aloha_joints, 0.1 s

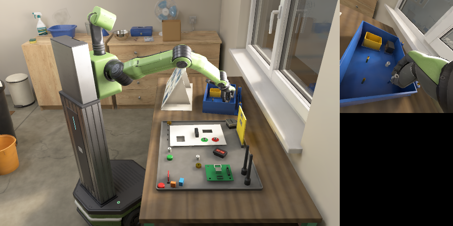R joints -46 126 78 18 121, 571 -486 65, 6 2 -100, 99 11 6, 7, tips 15 35 124, 23 55 125, 7 59 126, -11 43 56. Torso joints 536. Base. Camera -673 -1330 825, 59 64 -49, 72 -69 -2
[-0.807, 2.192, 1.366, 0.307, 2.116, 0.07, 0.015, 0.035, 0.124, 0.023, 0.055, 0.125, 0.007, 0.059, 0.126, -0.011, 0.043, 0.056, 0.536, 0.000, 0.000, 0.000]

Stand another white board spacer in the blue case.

[-0.816, 2.199, 1.370, 0.289, 2.124, 0.00, 0.016, 0.046, 0.121, 0.023, 0.051, 0.124, 0.006, 0.052, 0.123, -0.011, 0.043, 0.056, 0.532, 0.000, 0.000, 0.000]
